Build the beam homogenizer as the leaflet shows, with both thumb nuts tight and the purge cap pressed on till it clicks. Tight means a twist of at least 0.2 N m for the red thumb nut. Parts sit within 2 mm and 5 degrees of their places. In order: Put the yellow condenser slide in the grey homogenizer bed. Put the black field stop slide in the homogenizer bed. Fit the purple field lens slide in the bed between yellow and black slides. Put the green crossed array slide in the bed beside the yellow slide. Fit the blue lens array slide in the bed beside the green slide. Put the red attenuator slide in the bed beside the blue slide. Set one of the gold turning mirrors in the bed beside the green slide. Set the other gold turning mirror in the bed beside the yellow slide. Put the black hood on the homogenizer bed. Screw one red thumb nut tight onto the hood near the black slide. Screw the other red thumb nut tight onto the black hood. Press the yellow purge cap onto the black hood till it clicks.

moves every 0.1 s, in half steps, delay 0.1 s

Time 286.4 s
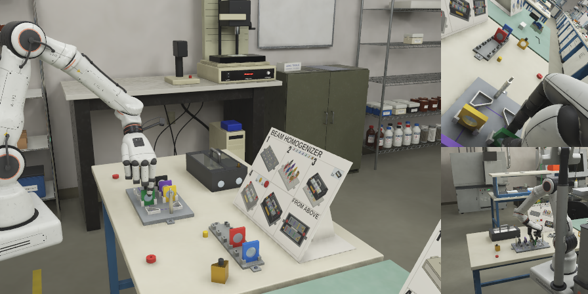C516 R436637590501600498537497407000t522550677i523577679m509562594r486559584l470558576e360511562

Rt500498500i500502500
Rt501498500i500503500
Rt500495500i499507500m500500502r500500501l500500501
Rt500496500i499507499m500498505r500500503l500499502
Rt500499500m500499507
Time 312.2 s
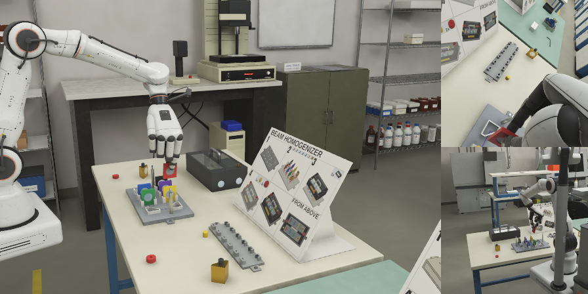C516 R454613593491599514536516408000t521553677i523579678m509563595r486559584l470558576e363511558

R413518564506502506500
R415526560506502506500
R424542553506500506500
R435556543
R456558527
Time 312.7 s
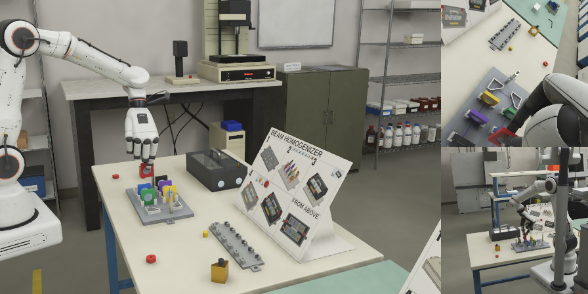C516 R433620609488598517535520408000t521553677i523579678m509563595r486559584l470558576e357510559

R481548511504500502500
R496528500
R498510498
hold
hold
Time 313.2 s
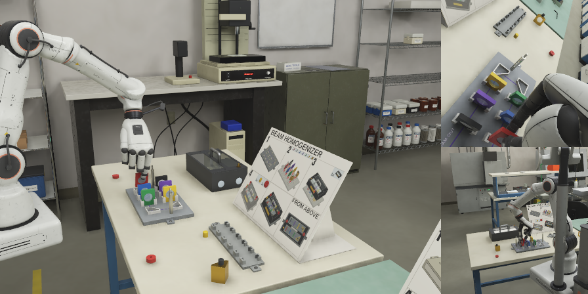C516 R427630613487597519535522409000t521553677i523579678m509563595r486559584l470558576e358511562

hold
hold
R500498496
R502500496
Rt502506498i500496498m500500499
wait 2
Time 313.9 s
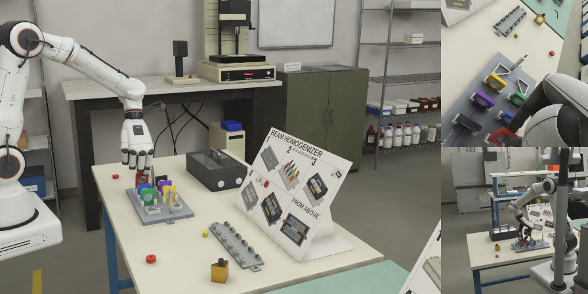C516 R428630612487597519535522409000t522553677i523579678m509563595r486559584l470558576e358511562

hold
R496498500498500502500
R494500502496500504500
R496504502
R498506500
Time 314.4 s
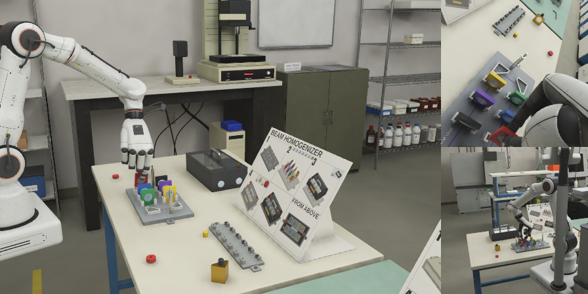C516 R427630613485597517534521409000t522553677i523580678m509563594r486559584l470558576e359511563

R500504498500500502500
R500502498
R502502496
R502500494
R502500494
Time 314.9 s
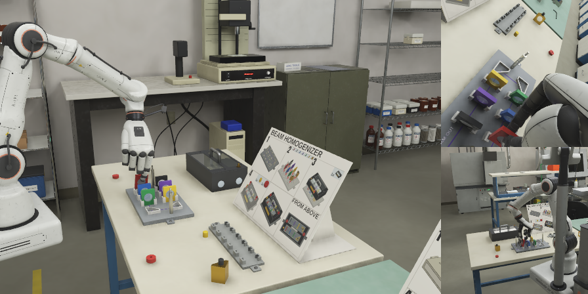C516 R427632613484597517534521408000t522553677i523580678m509563594r486559584l470558576e360512564

R504500498
R502502500498498498500
R500502502496498496500
R496500502494494494500
R494500504492492493500
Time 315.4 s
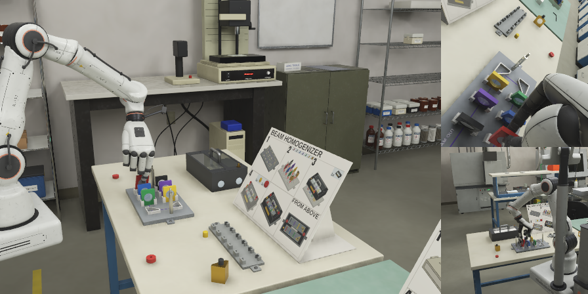C516 R428633613485598515535519408000t522553677i523580678m509563594r486559584l470558576e360512565

R489500507489494489500
R489502509487500487500
R492502505493502491500
hold
R500498496500500500500
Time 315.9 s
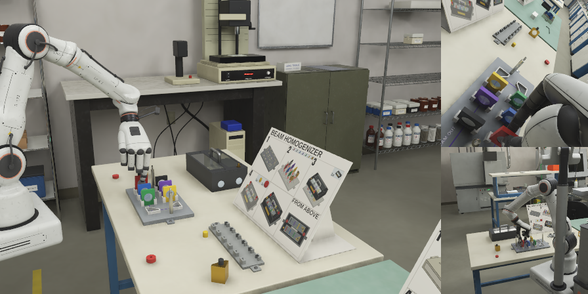C516 R426633614494600506540508409000t522553677i523580678m509563594r486559584l470558576e359513568

hold
R498500500498500500500t500505499
R494504506488498493500
R489510511481496487500
R491516509487498491500
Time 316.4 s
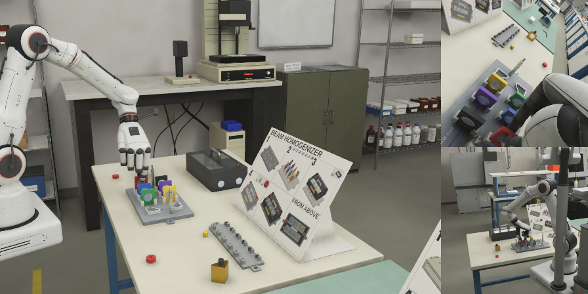C516 R426634615497600500541501409000t522553677i523580678m509563594r486559584l470558576e360513570

R496518502
R500512496500500500500
hold
hold
hold
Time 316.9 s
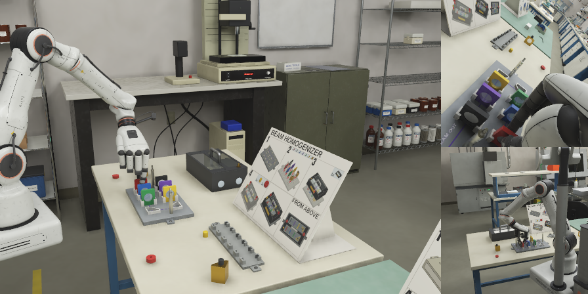C516 R425637615500600496541496409000t522553677i523579678m509563594r486559584l470558576e361515575

Rt500503499i500497499
Rt499500500i500500501
Rt500499500i500501500
Rt500498500i500502500
Rt500498500i500502499
Rt500497500i499503500
Rt500494500i499507500m500500503r500499503l500499502
Ri499506500m500499508
Rl500499502
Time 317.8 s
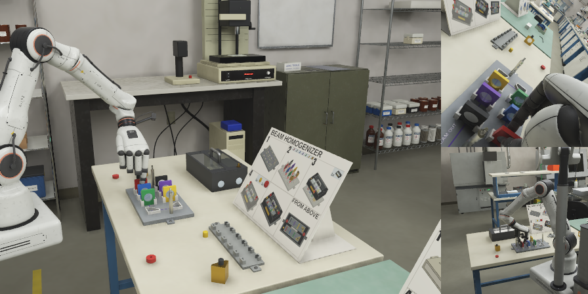C516 R425637615500600496541496409003t522549677i522583678m509563595r486559585l470557577e361515575

Rm500499507r499500503l500500502
Rm500500503l500500502
Rm500500503r500500503l500500502
R500486498r500500503l501500502
R500464500500498498500r500500503l501500502
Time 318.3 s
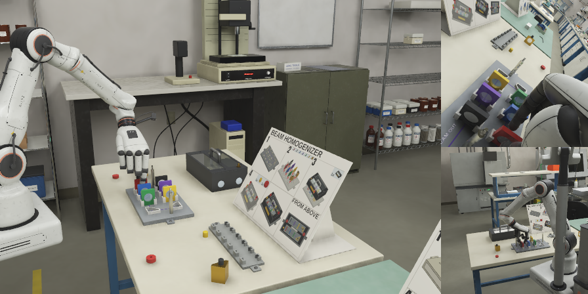C516 R425637615500600496541496409008t522545677i522588678m509561604r486558589l469557580e361515575

R497450512500490498500r500500503l501500502
R494450534500478500500l500500502
R490462553502468500500r500499502
R489474569502464500500l500499502
R489482575502462500500l501499501
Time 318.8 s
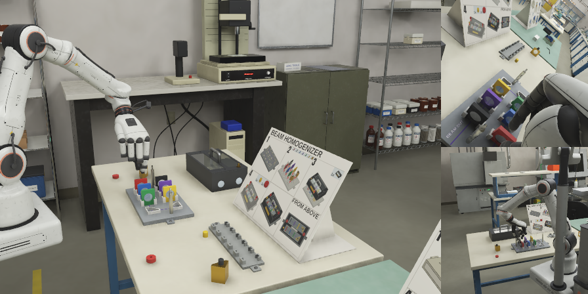C516 R424626622501600496554497416008t522545677i522588678m509561605r486558593l469556583e356513571

R489490575502462500500
R488492577504460500500
R488496579504460500500
R489502575504462502500
R488504577504462502500
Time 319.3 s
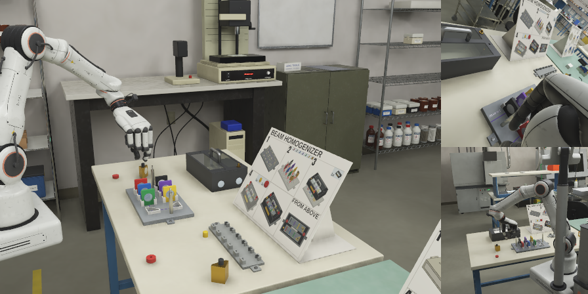C516 R421624644501600497581497442008t522545677i522588678m509561605r486557594l470555584e354514576

R489510575504462500500
R489518573504462500500
R492528556504468500500
R496536534506478500500
R499532512506486500500
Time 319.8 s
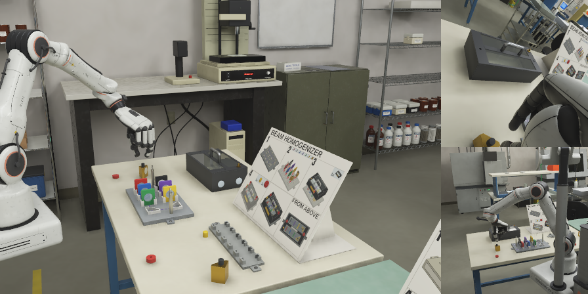C516 R419627663500600498595499470008t522545677i522588678m509561605r486557594l470555584e354517583

R500514500
R500500496502500500500
hold
hold
R502512496
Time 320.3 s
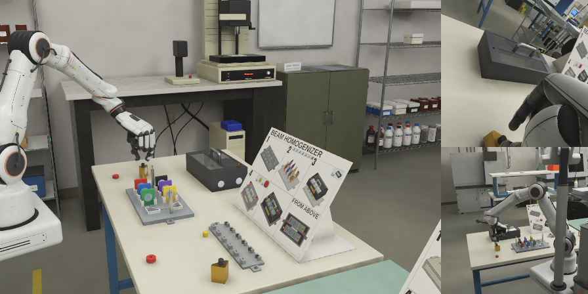C516 R418632667500600500598500478008t522545677i522588678m509561605r486557594l470555584e354518584

R502524496
R502530498
R502524498
R500514496
hold
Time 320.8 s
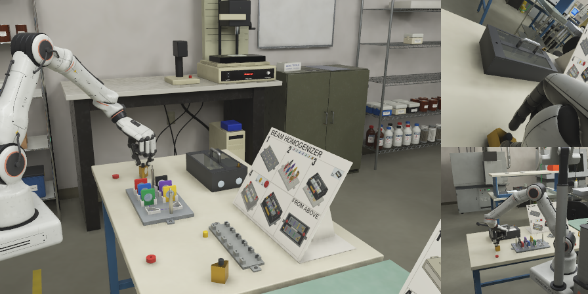C516 R419638667500600500598500478008t522545677i522588678m509561605r486557594l470555584e355520586

hold
hold
Rt499506500i500496500
Rt500506500
Ri501496500
Rt500506499i500496500
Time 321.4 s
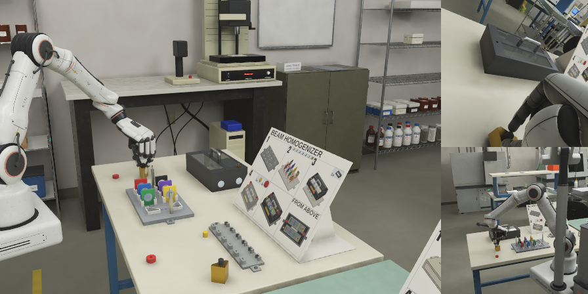C516 R419639667500600500598500478002t521549677i522584678m509561605r486557594l470555584e355520586

Rt500506499i500496500
Rt500501500i499500500
Rt501504498i501496498m500500499r500500499
Rt501508497i501492497m500500496r500500496l500501497
Rt501511496i502489496m500499495l501501496
Rm500500495r500500496
Rm500500495r500500496l501501496
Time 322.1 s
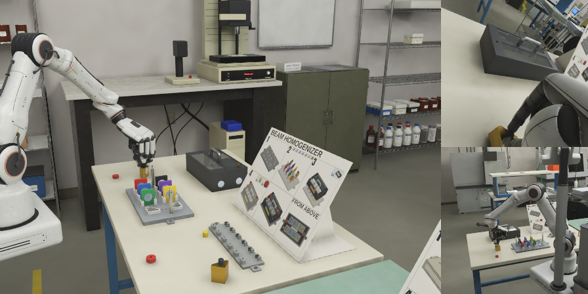C516 R419639666500600500598500478000t521552676i523582678m509562602r486557591l470556582e355520586

Rt501511497m500500495r500500496
Ri501491497m500500496r500501496l500501497
Rm500500496r500501496l500501497
Rm500500496r500501496l500501497
R504490496500498500500
